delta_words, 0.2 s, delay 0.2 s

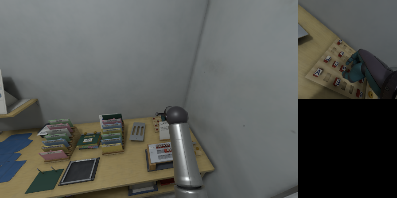R 143 734 716, 2 99 -11, -16 11 98, 13, tips 15 27 124, 15 67 126, 6 44 74, -10 40 66, -21 39 59. Base. Camera 784, 0 54 84, 100 0 0

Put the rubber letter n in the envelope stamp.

R down 16 away 2 close 7t500504501i501494500m500500500r500500500l500500500 B500500500
